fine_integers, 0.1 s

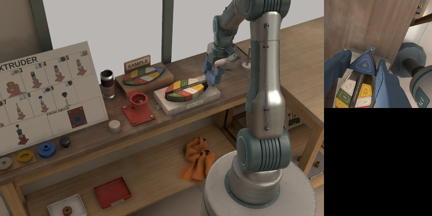R 389 -328 67, 0 1 -100, -94 35 0, 56. Base. Camera -193 740 1049, 45 -56 -69, -77 -64 2
38914,-32760,6708,-17819,25788,73,5581,0,0,0

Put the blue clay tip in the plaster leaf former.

39029,-32406,6669,-17808,25794,67,4194,0,1,0
